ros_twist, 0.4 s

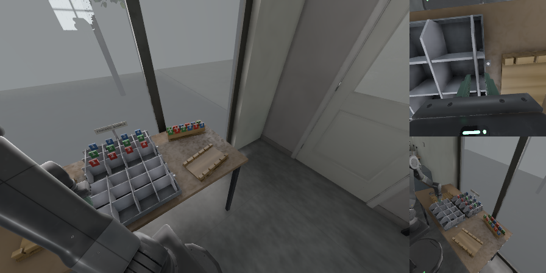R 468 73 90, 0 0 -100, 25 97 0, 31. Base. Head -49 38. Camera -111 -64 702, 52 -59 -62, -75 -66 0

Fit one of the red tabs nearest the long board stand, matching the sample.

twist: {linear: {x: -0.001, y: -0.001, z: 0.081}, angular: {x: 0.00, y: 0.00, z: 0.00}}
gripper: {position: 0.031}
cmd_vel: {linear: {x: 0.000, y: 0.000}, angular: {z: 0.000}}
head: {pan: 0.00, tilt: 0.00}
